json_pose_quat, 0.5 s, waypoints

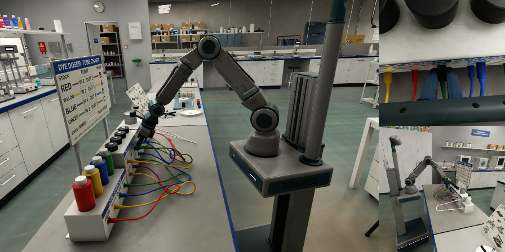R 623 -193 123, 47 -10 -88, -21 -98 0, 13. Base. Camera 581 834 599, -20 -91 -35, -97 22 -3
{"arm": {"position": [0.623, -0.193, 0.123], "rotation": [0.026, 0.963, -0.104, 0.247], "gripper": 0.013}, "base": [0.000, 0.000, 0.000]}

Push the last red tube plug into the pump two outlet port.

{"arm": {"position": [0.622, -0.194, 0.124], "gripper": 0.028}}
